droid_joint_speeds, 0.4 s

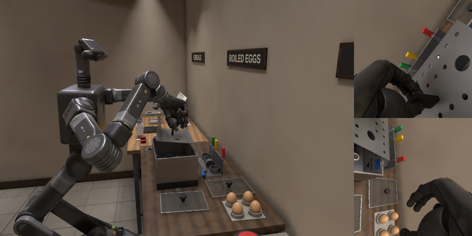R joints 58 65 -18 124 77 -92 -12, 431 -318 1092, 31 -29 -91, 68 73 -1, 37, tips 15 21 124, 24 73 126, 7 73 125, -10 40 66, -21 39 60. L joints 91 9 -79 106 52 -114 73, 444 -5 1005, 0 32 -95, -100 9 3, 5, tips 16 -35 125, 25 -55 126, 6 -56 126, -10 -42 56, -22 -42 51. Torso joints 270. Base. Camera 289 -1274 1368, 13 96 -24, 99 -14 -2

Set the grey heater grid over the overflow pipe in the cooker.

[0.03, -0.02, -0.01, 0.00, -0.01, -0.02, 0.01, 0.62, 0.000, 0.000, 0.000, 0.000, 0.000, 0.000, 0.000, 0.000, 0.000, 0.000, 0.000, 0.000, 0.000, 0.000, 0.000, 0.27, -0.28, -0.29, -0.21, 0.34, 0.14, 0.43, 1.00, 0.000, 0.000, 0.000, 0.000, 0.000, 0.000, 0.000, 0.000, 0.000, 0.000, 0.000, 0.000, 0.000, 0.000, 0.000, -0.002, 0.000, 0.000, 0.000]
